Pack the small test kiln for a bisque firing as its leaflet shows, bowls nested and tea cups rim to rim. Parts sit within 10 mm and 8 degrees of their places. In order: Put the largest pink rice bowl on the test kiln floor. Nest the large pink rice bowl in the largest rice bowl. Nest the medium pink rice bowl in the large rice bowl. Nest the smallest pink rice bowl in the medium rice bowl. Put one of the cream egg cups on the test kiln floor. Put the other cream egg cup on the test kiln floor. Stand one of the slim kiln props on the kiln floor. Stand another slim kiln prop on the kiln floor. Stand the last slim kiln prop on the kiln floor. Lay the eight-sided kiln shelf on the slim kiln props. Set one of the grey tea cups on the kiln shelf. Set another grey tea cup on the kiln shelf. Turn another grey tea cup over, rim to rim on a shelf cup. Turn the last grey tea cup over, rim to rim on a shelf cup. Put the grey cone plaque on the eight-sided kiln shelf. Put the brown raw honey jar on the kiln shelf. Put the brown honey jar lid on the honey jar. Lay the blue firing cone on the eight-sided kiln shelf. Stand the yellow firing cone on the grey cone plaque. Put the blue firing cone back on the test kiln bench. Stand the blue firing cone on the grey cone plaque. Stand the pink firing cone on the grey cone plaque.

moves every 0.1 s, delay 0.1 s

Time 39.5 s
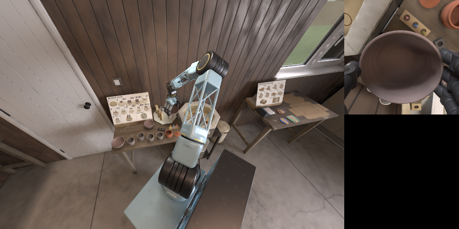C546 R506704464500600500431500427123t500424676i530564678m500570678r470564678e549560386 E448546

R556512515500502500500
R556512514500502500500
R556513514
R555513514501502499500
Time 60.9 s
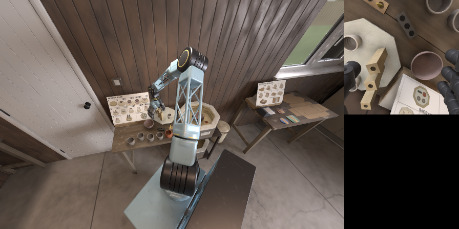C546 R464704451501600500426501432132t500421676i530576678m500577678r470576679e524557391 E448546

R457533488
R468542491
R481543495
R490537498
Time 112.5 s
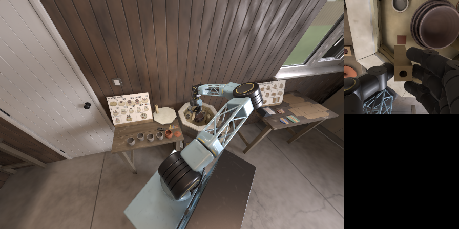C546 R559713464500600500598500519023t500477675i530515677m500524679r470516677e598590368 E448546

R500499500
hold
R500501500
R499509500502500498500
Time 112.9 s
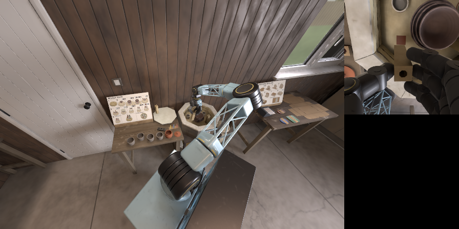C546 R559713464500600500598500520023t500477675i530515677m500524679r470516677e598590369 E448546

R498520500503500496500t500507498i500499500m500487496r500499500e497507506
R498534500502500496500
R499542500
R501543500
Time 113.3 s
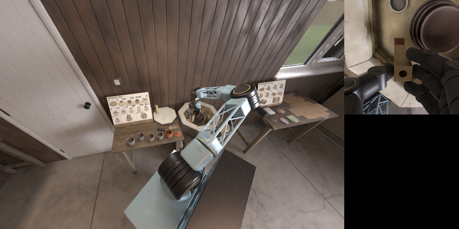C546 R559723464505600502598495520023t500477675i530515677m500523679r470515677e597593371 E448546

R500538500
R500528500
R500518500
R500508499
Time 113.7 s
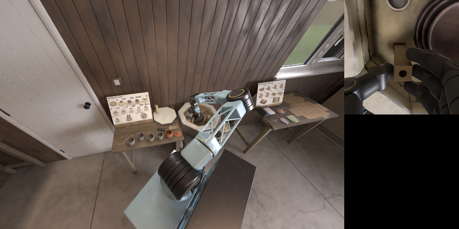C546 R559737464504600502598495520023t500477676i530515677m500523679r470515677e597603375 E448546

hold
R499499500
hold
R500499500
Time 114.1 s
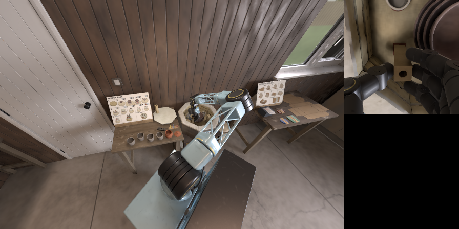C546 R559739464505600503598495520023t500477676i530515677m500523679r470515677e596604376 E448546

R500497500
R500496500501500500500
R500498500502500500500
R500500500503501500500
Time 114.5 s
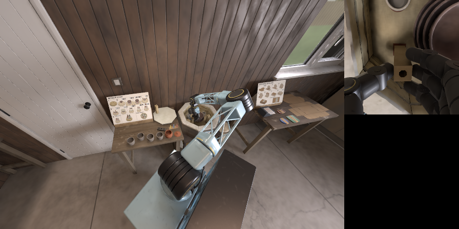C546 R559738464505600504598495520023t500477676i530515677m500523679r470515677e596603375 E448546

R500501499
R500501500
hold
hold
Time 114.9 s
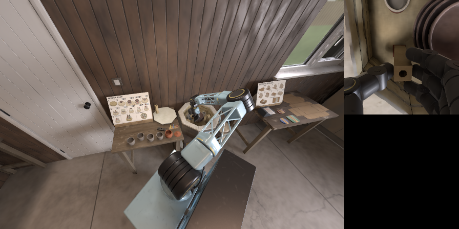C546 R559738464505600506598494519023t500477676i530515677m500523679r470515677e597603375 E448546

hold
R500500499t500506499m500490497
Rt500502500m500497499
Rt500499500m500501500
